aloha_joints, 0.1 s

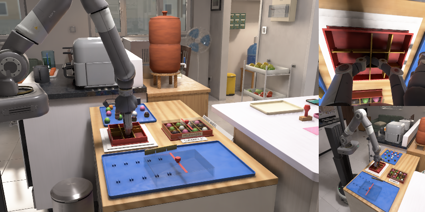R joints 7 35 0 124 10 24 -103, 495 -27 40, 3 9 -100, 26 96 10, 0, tips 0 -16 177, 30 125 157, 0 6 175, -30 125 157. Torso joints 808. Base. Camera -8 -1214 535, 47 83 -29, 87 -50 -1
[0.115, 0.609, -0.006, 2.169, 0.181, 0.414, -1.804, 0.00, 0.000, -0.016, 0.177, 0.030, 0.125, 0.157, 0.000, 0.006, 0.175, -0.030, 0.125, 0.157, 0.808, 0.000, 0.000, 0.000]

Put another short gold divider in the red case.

[0.120, 0.615, -0.001, 2.168, 0.185, 0.411, -1.806, 0.00, 0.000, -0.015, 0.176, 0.030, 0.125, 0.157, 0.000, 0.005, 0.174, -0.030, 0.125, 0.157, 0.808, 0.000, 0.000, 0.000]
